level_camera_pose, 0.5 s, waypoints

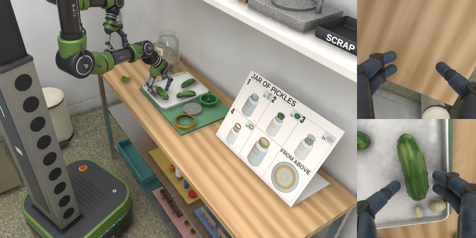R -92 897 1324, 0 100 0, -90 0 -43, 49, tips 0 -34 145, 12 32 147, -12 33 147. L -332 856 1682, 23 96 -15, -65 4 -75, 60, tips 0 39 145, 12 -38 147, -12 -38 147. Base. Camera 934, 0 63 78, 100 1 0
R477724581500600500410500457049t500500500i500500500m500500500 L417714670523596485435504425060t500500500i500500500m500500500 B500500500

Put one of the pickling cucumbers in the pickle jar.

R477724581500600500410500457016t500513500i500486500m500487500 L417714670523596485435504425061
